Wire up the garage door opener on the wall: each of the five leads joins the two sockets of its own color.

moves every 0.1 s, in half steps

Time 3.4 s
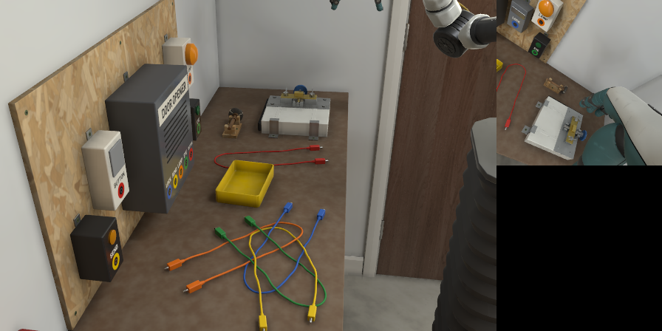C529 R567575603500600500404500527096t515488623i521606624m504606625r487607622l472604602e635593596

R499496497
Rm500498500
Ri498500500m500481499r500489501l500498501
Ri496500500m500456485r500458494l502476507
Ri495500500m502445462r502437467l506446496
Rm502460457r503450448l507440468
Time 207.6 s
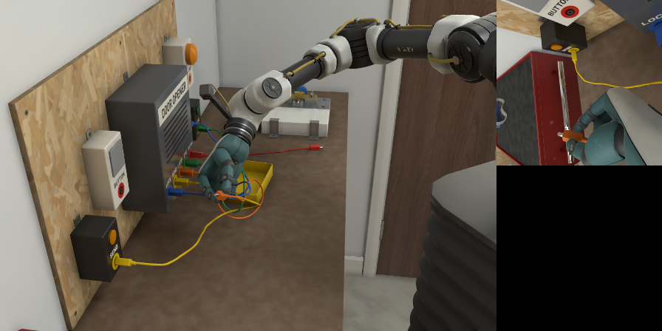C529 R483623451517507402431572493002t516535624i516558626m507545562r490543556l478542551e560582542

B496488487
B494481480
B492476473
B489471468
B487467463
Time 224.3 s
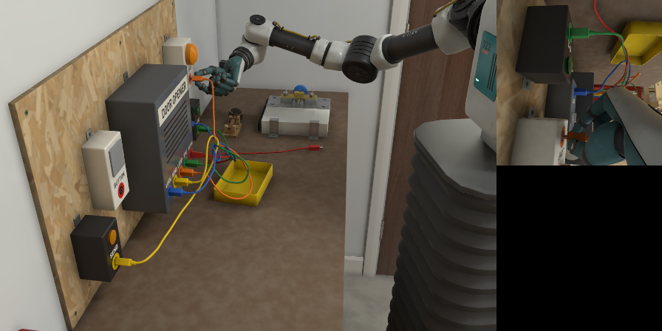C529 R464613574428466440510581442000t515536624i516559626m506545563r490543556l478542550e570605581

hold
hold
R494496501500504510500t509526488i506472487l500500501
R493498500502508521500t509528487i506471486
R492498502505510528500
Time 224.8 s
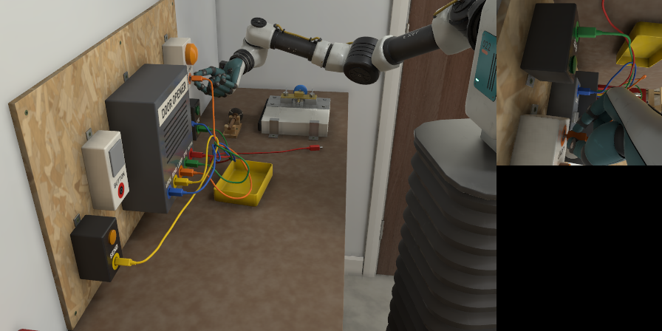C529 R463613574429460441501582443000t516537624i516559626m506545563r490543556l478542551e572606582

R489494502505510528500l501500500
R486490503
R483488503502504508500
R479486505t506525489
R478486507t501526488i506469485
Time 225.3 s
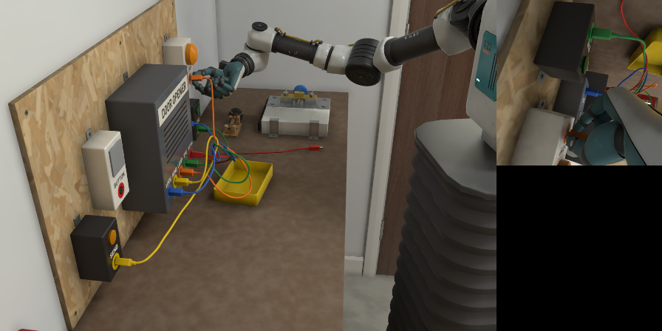C529 R462613574432455442492583445000t518540623i515561626m506545563r490543556l478542551e572607581

R479486505
R481484504
hold
hold
hold
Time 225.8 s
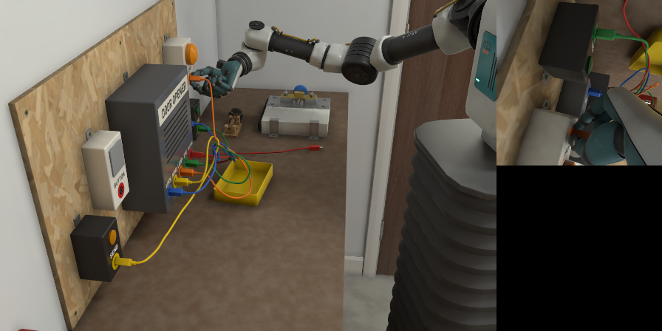C529 R461612575432455442492583445000t515542623i515563627m506545563r490543556l478542551e570605580

R493486500t502512495i503481494
R500486500t500501500i500500501
R503486499t500498500i500502500
R508490498t500495500i500502499
R518498505t500489501i500503498m500500502r500499502l500499501
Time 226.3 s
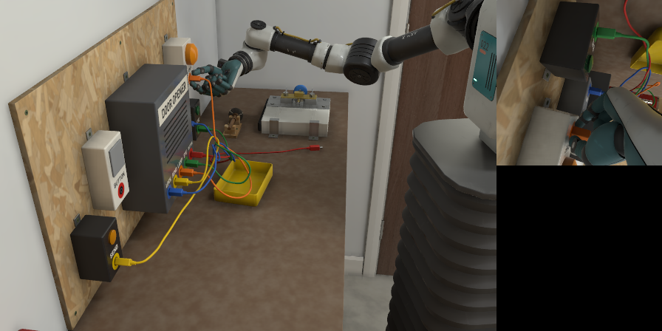C529 R461612575432455443491583445003t515539622i514569627m506545563r490543556l478542551e572606582

R529508518t500489501i500500498m500500504r500498505l501497503
R542512527t500492501m500499504r500499504l501498505
R551510528504498505500t500495501i500497499m500499507r500498506
R551498525517494517500m500500505r500499505l500500502
R546490522534488531500i500497500m500501504r500499504l500500502
